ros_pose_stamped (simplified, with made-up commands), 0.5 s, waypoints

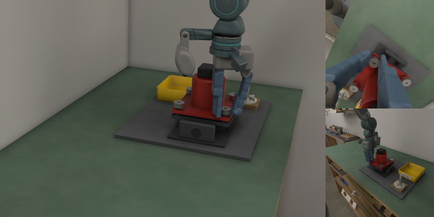R 520 153 88, 0 0 -100, 81 59 0, 24. Camera 40 1086 488, 53 -77 -36, -82 -58 4
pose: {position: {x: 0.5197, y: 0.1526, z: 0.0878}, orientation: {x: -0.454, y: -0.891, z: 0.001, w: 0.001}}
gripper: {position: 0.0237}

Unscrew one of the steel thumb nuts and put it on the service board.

pose: {position: {x: 0.5065, y: 0.1519, z: 0.0896}, orientation: {x: 0.055, y: -0.999, z: 0.001, w: 0.000}}
gripper: {position: 0.0004}
